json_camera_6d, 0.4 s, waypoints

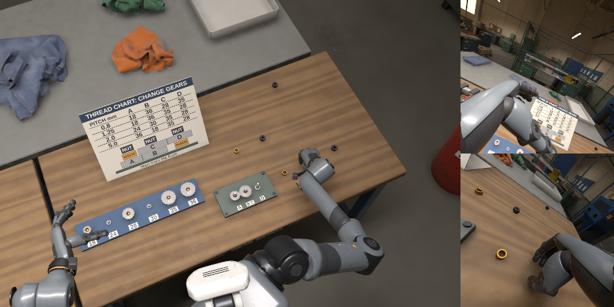R 285 52 1874, 0 45 89, -10 -89 45, 28, tips 17 26 123, 26 71 125, 6 71 124, -13 40 63. L -375 174 1274, 53 -43 73, 79 57 -23, 96, tips 17 13 122, 29 -106 124, 6 -107 125, -18 -107 121. Base. Camera 2581, 0 -45 -89
{"right": {"position": [0.285, 0.052, 1.874], "rotation": [-0.995, 0.090, -0.043, -0.100, -0.888, 0.448], "gripper": 0.028, "thumb": [0.017, 0.026, 0.123], "index": [0.026, 0.071, 0.125], "middle": [0.006, 0.071, 0.124], "ring": [-0.013, 0.040, 0.063]}, "left": {"position": [-0.375, 0.174, 1.274], "rotation": [0.314, -0.701, -0.640, 0.790, 0.567, -0.234], "gripper": 0.096, "thumb": [0.017, 0.013, 0.122], "index": [0.029, -0.106, 0.124], "middle": [0.006, -0.107, 0.125], "ring": [-0.018, -0.107, 0.121]}, "base": [0.000, 0.000, 0.000]}

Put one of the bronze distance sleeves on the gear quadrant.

{"right": {"position": [0.244, 0.036, 1.819], "rotation": [-0.981, 0.173, -0.093, -0.196, -0.872, 0.448], "gripper": 0.039, "thumb": [0.017, 0.020, 0.124], "index": [0.026, 0.074, 0.125], "middle": [0.006, 0.074, 0.125], "ring": [-0.013, 0.040, 0.067]}, "left": {"position": [-0.375, 0.174, 1.274], "rotation": [0.314, -0.701, -0.641, 0.790, 0.567, -0.233], "gripper": 0.096, "thumb": [0.017, 0.013, 0.122], "index": [0.029, -0.106, 0.124], "middle": [0.006, -0.107, 0.125], "ring": [-0.018, -0.107, 0.121]}, "base": [0.000, 0.000, 0.000]}
